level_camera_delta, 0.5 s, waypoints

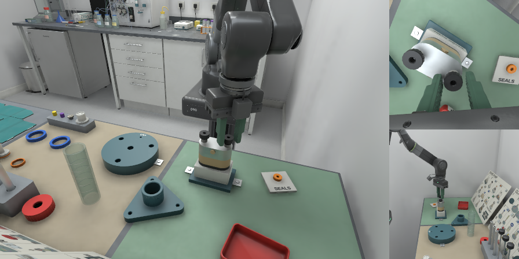R 85 294 423, 0 100 1, 95 0 30, 32. Base. Camera 1279, 1 54 84, 100 -2 0

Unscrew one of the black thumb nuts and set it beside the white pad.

R500500501500464500468
